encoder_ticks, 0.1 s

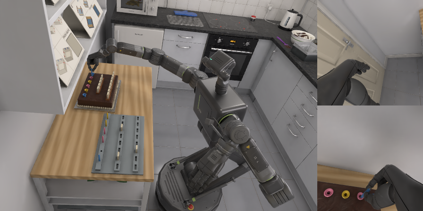R joints 105 55 -83 52 -109 63 -142, 673 -535 145, 19 13 -97, 81 -58 8, 0, tips 16 36 124, 17 54 125, 6 45 63, -10 43 56, -22 42 51. L joints 130 87 -73 120 85 -112 51, 343 431 259, 0 -1 -100, -91 -42 0, 96, tips 15 12 123, 21 -106 124, 4 -106 125, -13 -107 122, -28 -104 102. Torso joints 210. Base. Camera 726 831 999, -30 -71 -64, -95 28 12
3244,2669,1108,2642,810,2764,438,0,16,36,124,17,54,125,6,45,63,-10,43,56,-22,42,51,3530,3037,1221,3411,3019,779,2624,96,15,12,123,21,-106,124,4,-106,125,-13,-107,122,-28,-104,102,210,0,0,2048

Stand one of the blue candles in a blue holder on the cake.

3241,2660,1116,2577,825,2750,384,0,17,46,120,18,45,122,6,45,63,-10,43,56,-22,42,50,3530,3037,1221,3411,3019,779,2623,96,15,12,123,21,-106,124,4,-106,125,-13,-107,122,-28,-104,102,210,0,0,2048
